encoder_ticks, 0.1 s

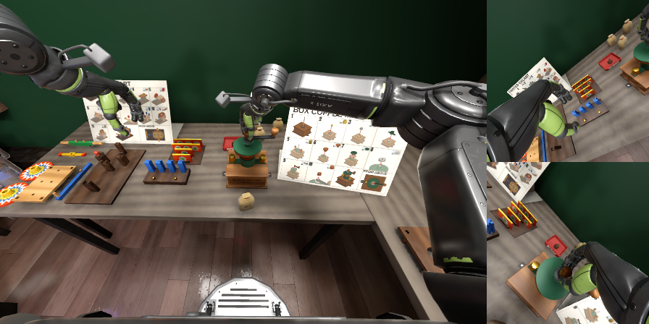R joints 104 22 -96 92 -108 69 -120, 552 -12 221, -1 0 -100, 96 26 -1, 17, tips 14 31 124, 23 63 125, 6 62 125, -9 40 59, -21 40 53. L joints 120 68 -91 114 84 -83 46, 459 293 321, 0 0 -100, -100 2 0, 48, tips 15 -15 124, 24 -78 125, 7 -78 125, -10 -40 66, -21 -39 60. Torso joints 368. Base. Head 0 47. Camera 103 2 557, 69 0 -73, 0 -100 0
3232,2304,960,3098,819,2830,683,17,14,31,124,23,63,125,6,62,125,-9,40,59,-21,40,53,3408,2819,1013,3345,3007,1098,2566,48,15,-15,124,24,-78,125,7,-78,125,-10,-40,66,-21,-39,60,368,0,0,2048,2051,2578

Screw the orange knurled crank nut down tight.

3259,2209,933,3050,791,3008,996,2,17,45,120,22,55,123,6,56,123,-10,41,58,-21,41,52,3408,2819,1014,3344,3007,1098,2566,48,15,-15,124,24,-78,125,7,-78,126,-10,-40,65,-21,-39,60,368,0,0,2048,2051,2578
